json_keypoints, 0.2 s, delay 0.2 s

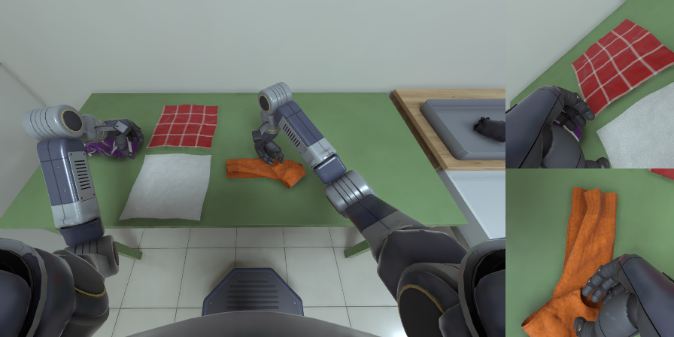R 508 -80 858, -28 -53 -80, 37 71 -60, 28, tips 15 25 124, 21 68 125, 4 68 125, -13 68 122, -27 71 109. L 508 375 932, 0 0 -100, -100 0 0, 52, tips 15 -14 124, 21 -80 125, 4 -80 125, -13 -81 122, -27 -83 109. Base. Head 0 56. Camera 105 1 1411, 56 0 -83, 0 -100 0
{"right": {"points": [541.6, -15.7, 953.7, 498.8, -96.8, 872.7, 516.6, -62.9, 843.6], "thumb": [15.2, 25.0, 123.9], "index": [20.9, 68.1, 125.2], "middle": [4.0, 68.2, 125.3], "ring": [-12.8, 68.4, 121.8], "little": [-27.5, 70.8, 109.1]}, "left": {"points": [508.3, 375.3, 1051.7, 471.9, 374.8, 931.8, 543.7, 374.6, 931.5], "thumb": [15.1, -13.6, 124.0], "index": [21.1, -80.4, 125.1], "middle": [3.7, -80.3, 125.2], "ring": [-12.6, -80.6, 121.5], "little": [-27.3, -82.8, 109.5]}, "base": [0.0, 0.0, 0.000], "head": [-0.001, 0.978]}

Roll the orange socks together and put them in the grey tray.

{"right": {"points": [529.4, -39.1, 984.4, 497.1, -100.9, 883.8, 517.9, -61.4, 864.6], "thumb": [15.3, 25.1, 123.9], "index": [21.0, 68.3, 125.7], "middle": [3.8, 68.3, 124.5], "ring": [-12.8, 68.5, 121.8], "little": [-27.4, 70.9, 109.0]}, "left": {"points": [508.3, 375.2, 1051.6, 471.8, 374.8, 931.8, 543.9, 374.7, 931.5], "thumb": [15.2, -13.1, 123.7], "index": [21.1, -81.4, 124.5], "middle": [3.7, -80.7, 124.6], "ring": [-12.7, -80.8, 121.1], "little": [-27.2, -83.0, 109.4]}}
